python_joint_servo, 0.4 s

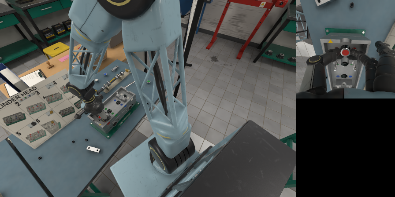R joints 3 13 26 135 -10 33 15, 468 159 116, 1 1 -100, 96 29 1, 28, tips 0 -27 175, 30 95 176, 0 24 177, -30 96 176. Torso joints 476. Base. Camera -1 158 779, 48 -37 -79, -61 -79 0
arm.servo_j([0.046, 0.231, 0.453, 2.354, -0.182, 0.572, 0.255])
arm.gripper.move(0.028)
arm.move_thumb(0.000, -0.027, 0.175)
arm.move_index(0.030, 0.095, 0.176)
arm.move_middle(0.000, 0.024, 0.177)
arm.move_ring(-0.030, 0.096, 0.176)
torso.move(0.476)
base.move(0.000, 0.000, 0.000)

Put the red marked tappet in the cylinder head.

arm.gripper.move(0.035)
arm.move_thumb(0.000, -0.032, 0.175)
arm.move_middle(0.000, 0.028, 0.177)
arm.move_ring(-0.030, 0.097, 0.176)
